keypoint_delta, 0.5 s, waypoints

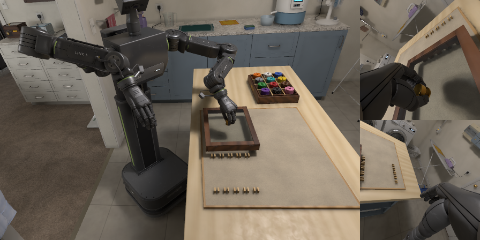R -149 453 649, 0 100 0, 65 0 -76, 81, tips 13 -10 103, 18 89 104, 3 90 105, -11 90 102, -24 88 86. L 178 646 861, 14 99 -3, -47 9 88, 12, tips 13 -30 104, 20 -55 105, 5 -54 105, -8 -34 48, -18 -34 44. Base. Camera 723, -4 59 81, 100 7 0

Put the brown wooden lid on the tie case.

R500500500 L546430556506499490495501510t501488496i499506498m500506498r500500500l500500500 B500500500
